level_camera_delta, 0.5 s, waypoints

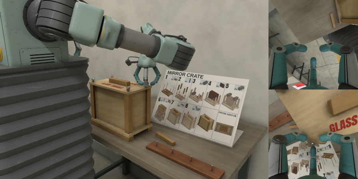R 57 236 932, 1 100 -2, 13 2 99, 37, tips 0 -26 133, 23 13 132, -23 13 133. L -351 125 1197, -1 100 0, 77 1 -64, 37, tips 0 27 133, 23 -13 132, -23 -13 132. Base. Camera 1261, 0 26 97, 100 1 0

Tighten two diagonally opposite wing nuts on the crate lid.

R501499500499427502501t500500500i500500500m501500500 L558529425501383500501t500501500i500500500m500500500
